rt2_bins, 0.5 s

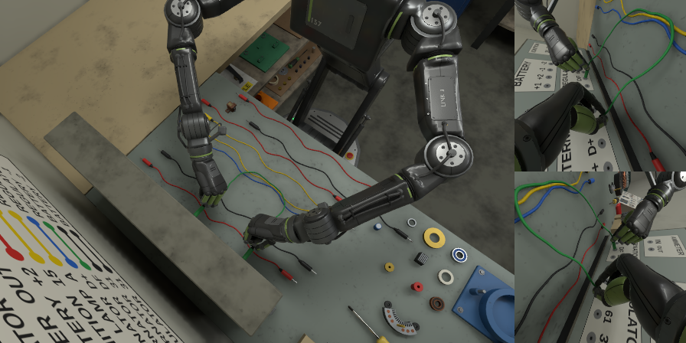R 660 5 81, 63 -1 -77, 3 100 0, 0, tips 15 37 123, 16 53 125, 7 44 72, -10 40 64, -21 39 58. L 662 188 80, 61 0 -79, -1 100 -1, 0, tips 16 -38 124, 17 -55 125, 6 -44 74, -10 -40 66, -21 -39 59. Base. Camera 732 302 922, -26 -27 -93, -64 77 -5

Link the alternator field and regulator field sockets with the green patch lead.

0 146 125 129 128 128 128 255 129 138 124 130 118 124 128 128 122 128 128 122 129 129 123 146 129 129 128 127 128 255 130 111 120 131 144 119 128 128 124 128 127 123 128 127 124 127 128 128
